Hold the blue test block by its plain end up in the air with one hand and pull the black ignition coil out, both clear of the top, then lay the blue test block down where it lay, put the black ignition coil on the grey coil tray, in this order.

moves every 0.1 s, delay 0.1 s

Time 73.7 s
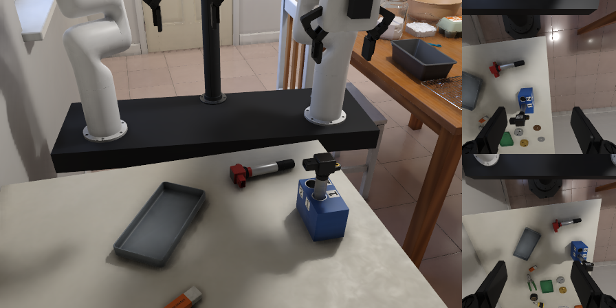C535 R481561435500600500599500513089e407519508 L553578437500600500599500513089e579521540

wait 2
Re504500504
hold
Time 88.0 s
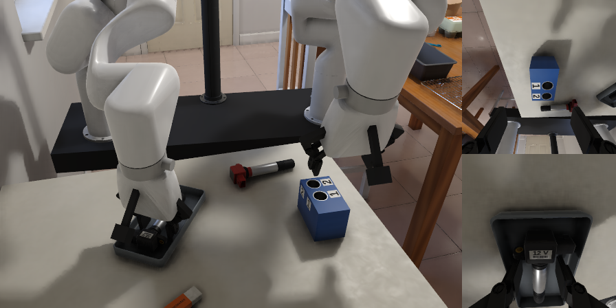C535 R466640390501599515406496534050e454542480 L547608393495596527402500481089e558537482

R500485499
R500476499
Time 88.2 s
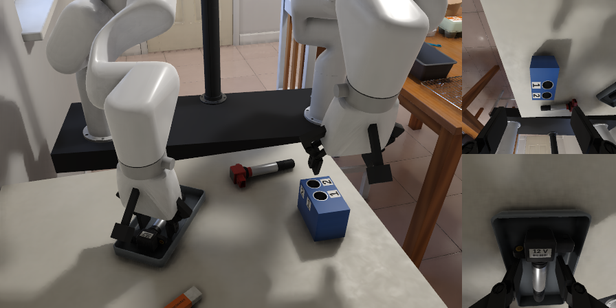C535 R466639390501599515406496534050e454542481 L547608393495596526402500481089e558537482

R500464500
R500456500500500500539
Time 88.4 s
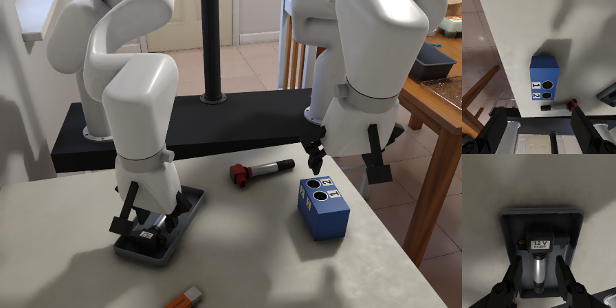C535 R466633390501599514406496534050e452539482 L547608393495596527402500481089e558537482

R500454500e486487505
R499459500
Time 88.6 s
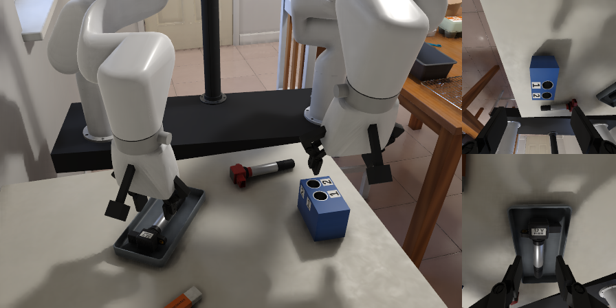C535 R466623390502599514406497534058e449536484 L547608393495596527402500481089e558537482

R499469500
R501480500
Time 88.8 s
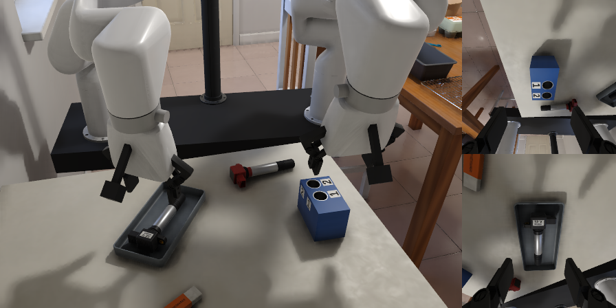C535 R466615389502599514406497535089e447534485 L547608393495596527402500481089e558537482

R501492501
hold
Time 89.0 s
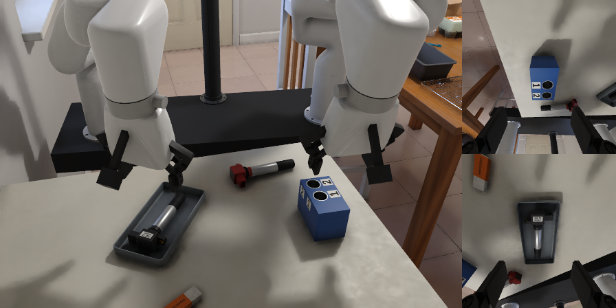C535 R466612390502599514406497534089e447534485 L547608393495596527402500481089e558537482

hold
hold
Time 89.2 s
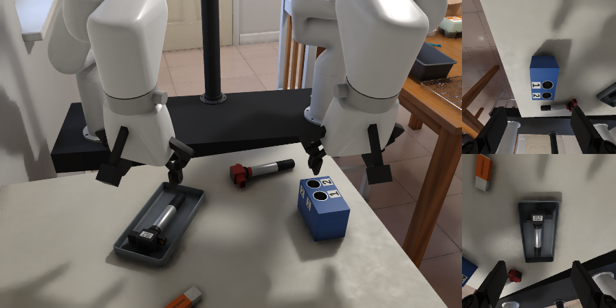C535 R466611390502599514406496534089e447534485 L547608393495596527402500481089e558537482

hold
hold
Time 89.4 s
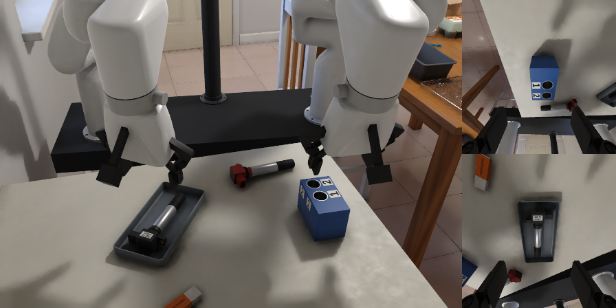C535 R466611390501599514406496534089e447534485 L547608393495596527402500481089e558537482

hold
hold
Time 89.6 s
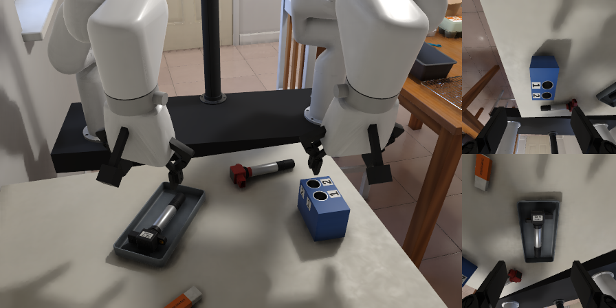C535 R466611390501599514406496534089e447534485 L547608393495596527402500481089e558537482

hold
hold
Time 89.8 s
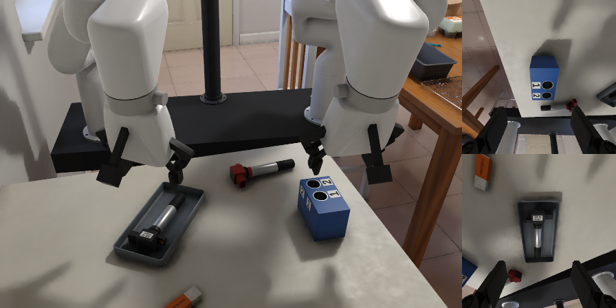C535 R466611390501599514406496534089e447534485 L547608393495596527402500481089e558537482

hold
hold
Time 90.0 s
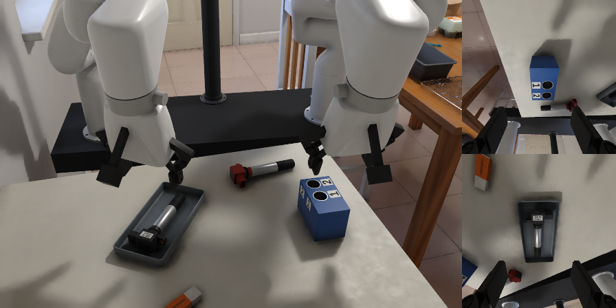C535 R466611390501599514406496534089e447534485 L547608393495596527402500481089e558537482

done
